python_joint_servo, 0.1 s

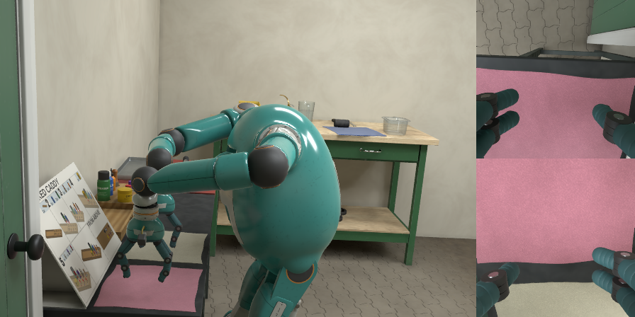R joints 97 -6 -68 65 75 -94 98, 357 217 893, 0 -1 -100, 99 -16 0, 68, tips 0 -43 145, 12 42 147, -12 43 146. L joints 52 94 -50 112 -89 75 24, 389 414 889, 0 -1 -100, 99 -15 0, 69, tips 0 44 145, 12 -42 146, -12 -42 146. Torso joints 468. Base. Camera 379 1645 1461, -16 -96 -22, -99 15 5
right.servo_j([1.688, -0.107, -1.182, 1.128, 1.316, -1.632, 1.702])
right.gripper.move(0.068)
right.move_thumb(0.000, -0.043, 0.145)
right.move_index(0.012, 0.042, 0.147)
right.move_middle(-0.012, 0.043, 0.146)
left.servo_j([0.901, 1.636, -0.878, 1.952, -1.545, 1.314, 0.423])
left.gripper.move(0.069)
left.move_thumb(0.000, 0.044, 0.145)
left.move_index(0.012, -0.042, 0.146)
left.move_middle(-0.012, -0.042, 0.146)
torso.move(0.468)
base.move(0.000, 0.000, 0.000)

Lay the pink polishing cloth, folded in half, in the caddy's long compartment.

right.servo_j([1.703, -0.149, -1.177, 1.052, 1.317, -1.614, 1.664])
right.gripper.move(0.069)
right.move_thumb(0.000, -0.044, 0.145)
right.move_index(0.012, 0.043, 0.146)
right.move_middle(-0.012, 0.042, 0.146)
left.servo_j([0.902, 1.634, -0.880, 1.954, -1.549, 1.315, 0.427])
left.gripper.move(0.070)
left.move_thumb(0.000, 0.044, 0.146)
left.move_index(0.012, -0.043, 0.146)
left.move_middle(-0.012, -0.043, 0.146)
